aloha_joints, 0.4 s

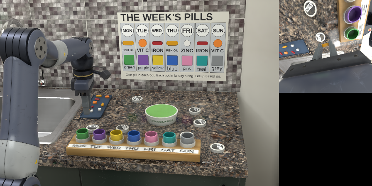R joints 4 28 73 0 78 -102, 532 -32 953, 1 0 -100, -99 -14 -1, 23. Torso joints 383. Base. Camera -657 -502 1535, 90 21 -39, 21 -98 -4
[0.068, 0.496, 1.272, -0.002, 1.364, -1.780, 0.21, 0.383, 0.000, 0.000, 0.000]

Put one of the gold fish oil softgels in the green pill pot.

[0.110, 0.286, 1.571, -0.002, 1.276, -1.814, 0.00, 0.383, 0.000, 0.000, 0.000]
